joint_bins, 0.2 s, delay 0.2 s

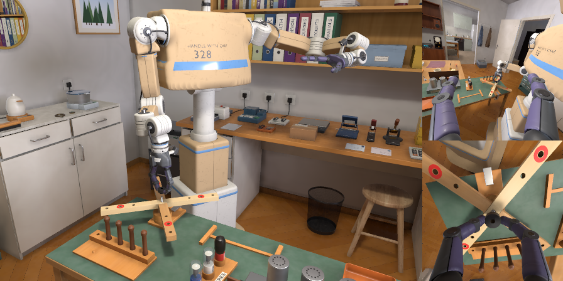R joints -4 -8 30 102 -49 -96 0, 268 -329 137, 0 0 -100, 95 32 0, 23, tips 0 -20 146, 0 20 146. L joints 53 64 -38 76 -84 65 122, 374 294 556, 2 -100 -7, -97 -3 22, 126, tips 0 75 146, 0 -74 147. Torso joints 716. Base. Camera 1204 -711 666, -80 50 -33, 53 85 1

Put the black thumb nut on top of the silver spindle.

128 131 125 125 129 131 130 17 128 128 128 128 128 128 128 128 128 128 128 128 128 255 128 128 128 128 128 128 128 128 128 128
